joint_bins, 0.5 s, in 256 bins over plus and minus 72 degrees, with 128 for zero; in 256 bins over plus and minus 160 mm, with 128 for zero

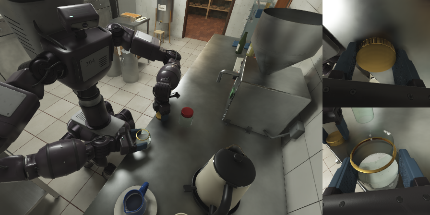R joints 37 74 -51 124 -45 -8 -72, 561 -186 47, 63 75 -21, 76 -65 0, 69. L joints 76 36 -64 103 -109 95 130, 564 20 17, 1 1 -100, 77 -64 0, 60. Torso joints 203. Camera 802 -522 646, -29 65 -70, 90 44 4

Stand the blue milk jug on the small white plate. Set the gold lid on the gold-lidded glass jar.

128 128 128 128 128 128 128 162 137 128 135 130 138 137 135 137 128
